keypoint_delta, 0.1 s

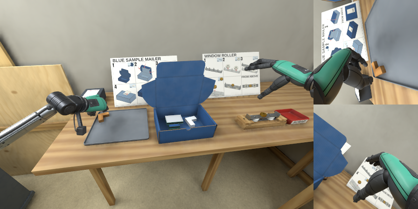R 370 181 433, -26 70 67, -26 -71 65, 96, tips 15 -12 123, 21 106 124, 4 106 125, -13 107 122, -28 104 102. L -291 352 483, -40 74 54, -80 1 -61, 19, tips 15 -23 125, 15 -71 126, 7 -43 74, -10 -41 65, -22 -39 59. Base. Head 5 24. Camera 423, -1 54 84, 100 1 0

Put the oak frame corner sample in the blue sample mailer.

R500500500 L499505503504501503496501498t500500500i500500500m499500500r500499500l501500500 B500500500 E499500
